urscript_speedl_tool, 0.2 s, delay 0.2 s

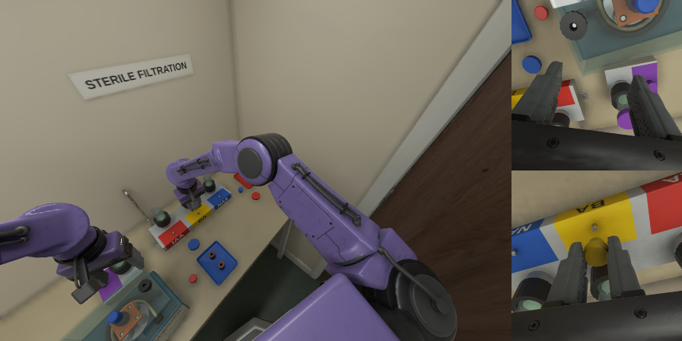R -252 590 414, -7 100 7, -75 0 -67, 24. L -328 464 136, 0 100 0, -89 0 -45, 68. Base. Camera 695, 0 69 73, 100 0 0

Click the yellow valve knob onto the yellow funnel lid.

speedl(in_tool([0.008, 0.003, 0.074, 0.00, 0.00, 0.00]), a=5) # right
rq_move(215) # right
speedl(in_tool([0.000, 0.000, 0.000, 0.00, 0.00, 0.00]), a=5) # left
rq_move(71) # left
set_base([0.000, 0.000, 0.00])
